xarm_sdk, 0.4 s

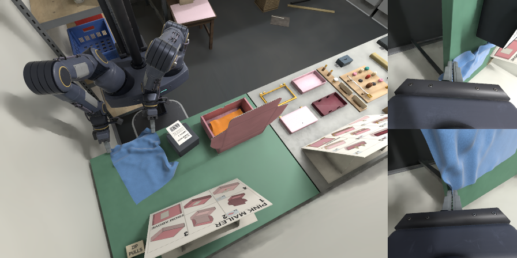R 344 -311 838, 52 -21 -83, 85 2 53, 2. L 337 -74 837, 64 -31 -71, 74 0 67, 2. Base. Camera 855 -50 1754, -42 17 -89, 42 91 -3
right.set_servo_cartesian([343.9, -310.9, 838.2, 147.6, 10.9, 84.2])
right.set_gripper_position(14)
left.set_servo_cartesian([336.8, -74.0, 836.5, 136.5, 13.4, 77.6])
left.set_gripper_position(15)
base.move(0.0, 0.0, 0.0)

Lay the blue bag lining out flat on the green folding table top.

right.set_servo_cartesian([352.6, -315.4, 887.9, 148.5, 11.2, 84.4])
right.set_gripper_position(25)
left.set_servo_cartesian([352.0, -75.3, 887.2, 145.6, 14.7, 79.8])
left.set_gripper_position(43)
